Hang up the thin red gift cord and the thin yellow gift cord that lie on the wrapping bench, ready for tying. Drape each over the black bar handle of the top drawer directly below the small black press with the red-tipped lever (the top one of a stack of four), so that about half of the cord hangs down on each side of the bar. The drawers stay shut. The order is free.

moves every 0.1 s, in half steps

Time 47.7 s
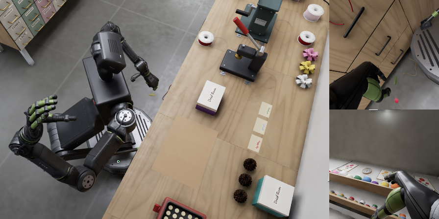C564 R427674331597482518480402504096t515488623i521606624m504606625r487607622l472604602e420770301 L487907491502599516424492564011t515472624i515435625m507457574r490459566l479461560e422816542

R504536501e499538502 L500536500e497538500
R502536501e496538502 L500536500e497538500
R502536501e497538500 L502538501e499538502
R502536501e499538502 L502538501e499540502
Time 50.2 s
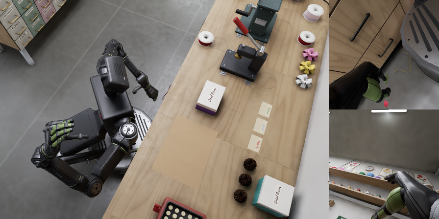C564 R427714331597482518480402504096t515488623i521606624m504606625r487607622l472604602e420811301 L487948490502599516424492564011t515472624i515435625m506457574r490459566l479461560e422857542

R502532501e496536502 L502534501e499536502
R502522501e494526505 L502522501e498528503
hold
hold
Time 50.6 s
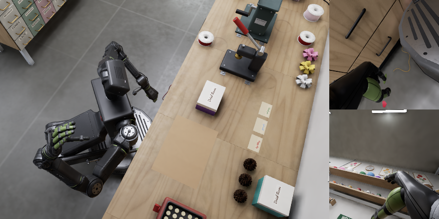C564 R427718331597482518480402504096t515488623i521606624m504606625r487607622l472604602e419816302 L487951491503599516424492564011t515472624i515435625m507457574r490459566l479461560e421862543

hold
hold
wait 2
Lt500505501i499493501
Lt500518502i499480502
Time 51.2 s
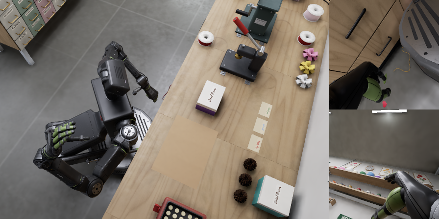C564 R427718331597482518481402504096t515488623i521606624m504606625r487607622l472604602e419816302 L487952491502599516424492564012t515473625i515433626m507457574r490459566l479461560e421862543

Lt500531501i500470501
Lt500534498i500468497
Lt500524496i501479496
hold
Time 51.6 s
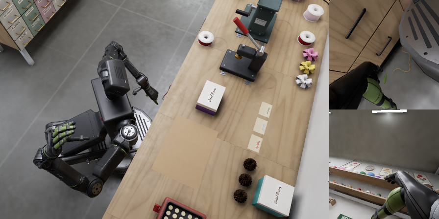C564 R427718331597482518481402504096t515488623i521606624m504606625r487607622l472604602e420816302 L487952491502599516424492564066t515508624i515398625m506457574r490459566l479461560e421862543

hold
hold
hold
L505520494503502502500
L508542486506506505500
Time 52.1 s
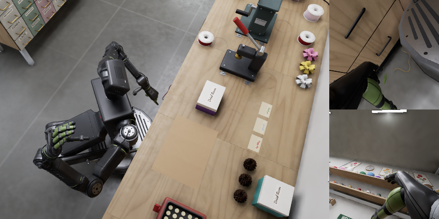C564 R427718331597482518480402504096t515488623i521606624m504606625r487607622l472604602e420816302 L488953490502599517424491565072t515512623i515394624m506457574r490459566l479461560e422864542

L510562480507512508500
L511572478508514509500
L515576476510514510500
L513576475510512510500
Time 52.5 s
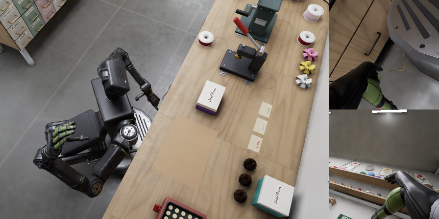C564 R427718331597482518481402504096t515488623i521606624m504606625r487607622l472604602e420816302 L490968486498597523432482571072t515512623i515394624m506457574r490459566l479461560e432873535

L512576477508512509500
L509574477507512508500
L512568477506510505500
L511564478505506504500
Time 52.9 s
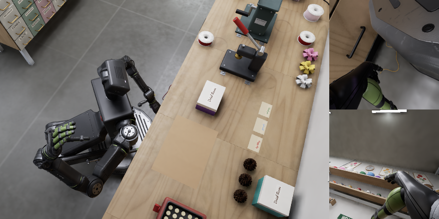C564 R427718331597482518481402504096t515488623i521606624m504606625r487607622l472604602e420816302 L492984481494595529439474575072t515512623i515394624m506457574r490459566l479461560e442882525

L508560479
L507556480500502500500
L507554480
L507550483
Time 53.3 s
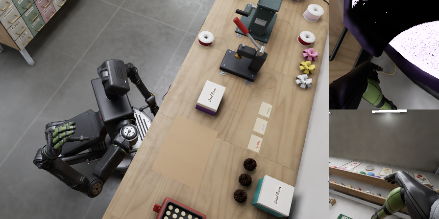C564 R427718331597482518481402504096t515488623i521606624m504606625r487607622l472604602e420816302 L494997476494595530441472576072t515512623i515394624m506457574r490459566l479461560e447888515

L505544484
L505536486
L503520492
hold
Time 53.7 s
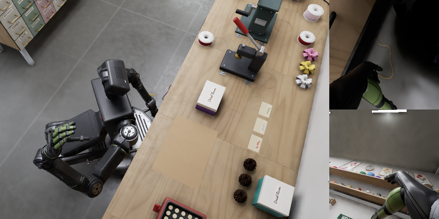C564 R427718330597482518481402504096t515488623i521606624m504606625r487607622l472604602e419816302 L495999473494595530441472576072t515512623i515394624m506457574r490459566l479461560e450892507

hold
hold
L505496514506512499500
L508494526511524496500
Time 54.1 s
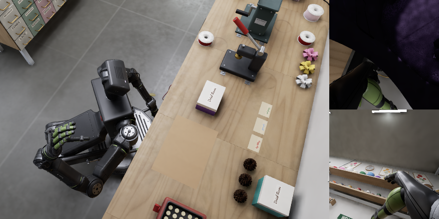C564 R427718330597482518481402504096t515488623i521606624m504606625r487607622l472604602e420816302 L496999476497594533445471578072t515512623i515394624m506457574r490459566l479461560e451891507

L510492530512528494500
L509492524512530494500
L511494516514532495500e524484508
L510496507514532495500
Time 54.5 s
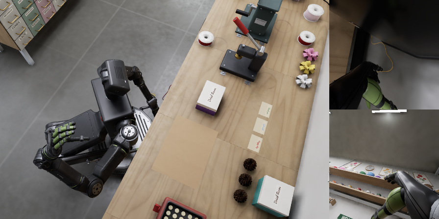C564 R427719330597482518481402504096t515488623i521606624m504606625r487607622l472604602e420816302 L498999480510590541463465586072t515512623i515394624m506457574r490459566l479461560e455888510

L509498502514530495500
L507500498514530495500
L508500493514532495500
L507500490512532494500
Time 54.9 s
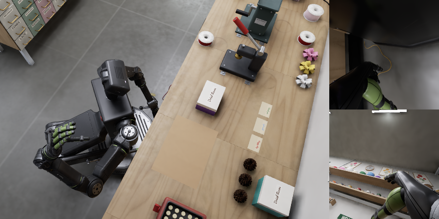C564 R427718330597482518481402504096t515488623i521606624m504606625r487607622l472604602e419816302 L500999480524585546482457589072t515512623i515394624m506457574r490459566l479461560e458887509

L507500488512530494500
L507502488514530495500
L507502488514530495500
L507502488512530494500
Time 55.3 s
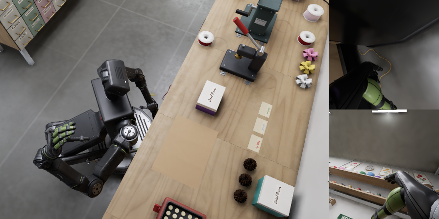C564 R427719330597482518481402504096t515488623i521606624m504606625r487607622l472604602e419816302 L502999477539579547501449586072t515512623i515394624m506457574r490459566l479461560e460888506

L507500488511528496500
L504500491510524497500
L504500495507514498500
hold
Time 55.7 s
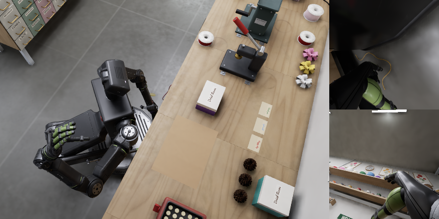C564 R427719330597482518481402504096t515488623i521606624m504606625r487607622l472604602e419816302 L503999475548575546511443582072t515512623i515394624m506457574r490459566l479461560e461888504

hold
L499512502
L495524504
L495526504
